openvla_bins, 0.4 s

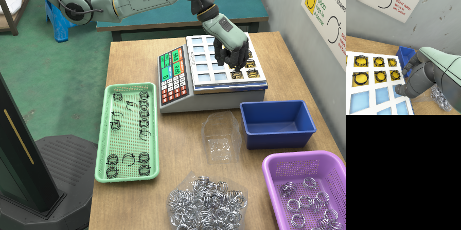R 174 -157 1071, 4 70 71, 82 39 -43, 20, tips 19 28 149, 20 84 150, 8 51 87, -13 49 80. Base. Camera 822, -4 -70 -71

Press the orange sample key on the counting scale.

65 125 136 127 98 98 45 128 128 128 128 128 128 128 128 129 128 128 128 128 128 128
